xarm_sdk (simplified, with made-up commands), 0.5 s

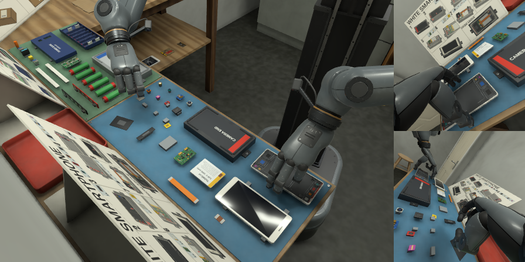R 482 -403 74, 24 25 -94, 66 67 34, 6, tips 17 31 107, 25 62 109, 6 44 75, -13 40 67. L 488 14 27, 2 1 -100, -98 22 -2, 85, tips 17 4 123, 28 -97 125, 6 -97 125, -13 -40 67. Camera 934 34 604, -58 -33 -74, -49 87 -1
right.set_servo_cartesian([482.1, -403.1, 73.5, 160.0, -0.1, 135.4])
right.set_gripper_position(52)
right.move_thumb(17.5, 30.5, 107.2)
right.move_index(25.3, 62.0, 108.5)
right.move_middle(5.6, 43.9, 75.2)
right.move_ring(-13.1, 40.0, 66.8)
left.set_servo_cartesian([488.4, 13.8, 26.8, -178.9, 0.7, -102.7])
left.set_gripper_position(750)
left.move_thumb(16.9, 3.9, 123.5)
left.move_index(28.2, -97.4, 125.1)
left.move_middle(5.6, -97.2, 124.5)
left.move_ring(-13.1, -40.1, 66.9)

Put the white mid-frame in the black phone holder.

right.set_servo_cartesian([482.0, -402.9, 73.3, 160.0, -0.1, 135.4])
right.set_gripper_position(58)
right.move_thumb(17.3, 30.1, 107.3)
right.move_index(25.3, 62.6, 108.8)
right.move_middle(5.6, 43.9, 74.7)
right.move_ring(-13.1, 40.0, 67.3)
left.set_servo_cartesian([487.6, 13.4, 19.7, -178.8, 0.8, -102.9])
left.set_gripper_position(744)
left.move_thumb(17.0, 2.0, 123.4)
left.move_index(28.2, -96.4, 125.2)
left.move_middle(5.6, -95.3, 124.5)
left.move_ring(-13.1, -40.1, 66.2)
